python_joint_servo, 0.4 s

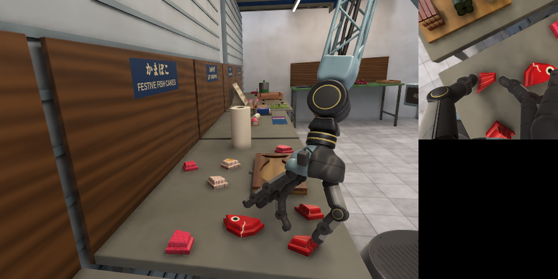R joints -17 49 10 105 59 3 7, 728 362 797, 31 32 -90, 73 -69 0, 45, tips 0 -35 176, 30 125 157, 0 33 178, -30 125 157. Torso joints 506. Base. Camera 908 826 1127, 1 -97 -26, -100 0 -7
arm.servo_j([-0.300, 0.863, 0.178, 1.837, 1.027, 0.053, 0.125])
arm.gripper.move(0.045)
arm.move_thumb(0.000, -0.035, 0.176)
arm.move_index(0.030, 0.125, 0.157)
arm.move_middle(0.000, 0.033, 0.178)
arm.move_ring(-0.030, 0.125, 0.157)
torso.move(0.506)
base.move(0.000, 0.000, 0.000)

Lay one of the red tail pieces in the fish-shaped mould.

arm.servo_j([-0.264, 0.903, 0.227, 1.826, 1.021, 0.010, 0.111])
arm.move_thumb(0.000, -0.036, 0.176)
